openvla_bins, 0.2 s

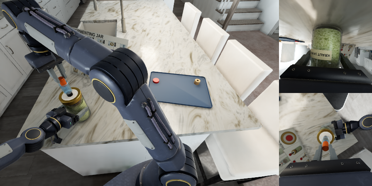R -309 -61 512, -7 63 78, -54 63 -56, 21. L -314 69 658, 30 -44 85, -95 -24 21, 94. Base. Head -34 48. Camera 618, 0 -67 -75

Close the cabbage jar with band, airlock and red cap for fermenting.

128 134 135 128 128 128 27 128 128 128 128 128 128 197 128 128 128 128 128
